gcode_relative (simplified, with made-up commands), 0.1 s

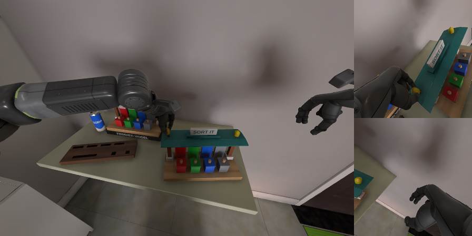R 428 -417 261, 0 0 -100, 98 -18 0, 41, tips 15 19 125, 24 75 125, 6 75 125, -10 40 66, -22 39 60. L 466 48 200, 0 0 -100, -89 45 0, 4, tips 16 -33 123, 16 -61 125, 7 -44 63, -10 -42 56, -22 -42 51. Base. Camera 119 0 501, 82 2 -58, 3 -100 0

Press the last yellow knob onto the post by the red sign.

T1 G91 G1 X0.3 Y0.4 Z0.1
T2 G91 G1 X0.0 Y0.3 Z0.0 A0.0 B0.0 C0.0 S0.0
